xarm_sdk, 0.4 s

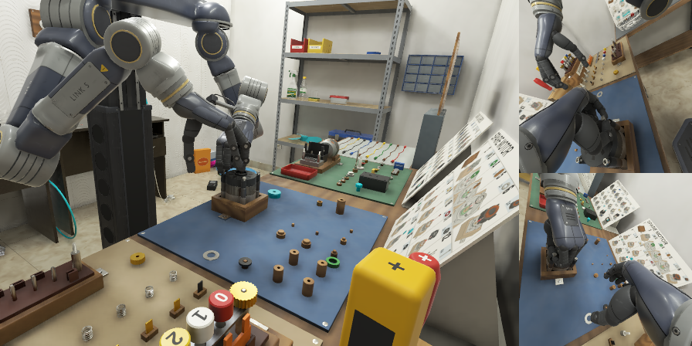R 414 -167 166, 3 6 -100, 65 75 6, 73, tips 15 5 125, 21 92 126, 4 93 125, -12 94 122, -27 87 110. L 343 -44 96, -2 -13 -99, -33 94 -11, 0, tips 17 -36 106, 19 -53 109, 7 -44 69, -10 -42 61, -21 -40 55. Base. Camera 764 -585 332, -49 82 -32, 85 53 6
right.set_servo_cartesian([413.5, -167.0, 166.0, 176.5, -1.0, 139.2])
right.set_gripper_position(648)
right.move_thumb(15.1, 4.6, 124.8)
right.move_index(20.8, 92.0, 125.8)
right.move_middle(3.9, 93.5, 125.3)
right.move_ring(-12.2, 94.1, 121.9)
right.move_little(-26.9, 87.3, 109.7)
left.set_servo_cartesian([342.9, -43.5, 96.3, -173.5, -3.3, -161.1])
left.set_gripper_position(0)
left.move_thumb(17.4, -35.6, 106.3)
left.move_index(18.9, -53.4, 108.6)
left.move_middle(6.7, -43.7, 68.7)
left.move_ring(-10.0, -41.5, 60.7)
left.move_little(-21.4, -40.4, 55.0)
base.move(0.0, 0.0, 0.0)

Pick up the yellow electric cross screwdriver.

right.set_servo_cartesian([440.3, -188.6, 183.2, 167.9, -4.8, 126.5])
right.set_gripper_position(538)
right.move_thumb(15.0, 12.9, 124.1)
right.move_index(20.8, 87.4, 125.3)
right.move_middle(3.9, 87.3, 125.3)
right.move_ring(-12.2, 86.0, 121.9)
right.move_little(-27.5, 88.3, 108.9)
left.set_servo_cartesian([342.9, -43.4, 97.1, -173.5, -3.3, -161.1])
left.set_gripper_position(88)
left.move_thumb(17.4, -28.6, 107.3)
left.move_index(17.9, -64.0, 108.5)
left.move_middle(6.7, -43.2, 71.2)
left.move_ring(-10.0, -41.5, 62.2)
left.move_little(-21.4, -40.4, 56.5)
base.move(0.1, 0.1, 0.0)
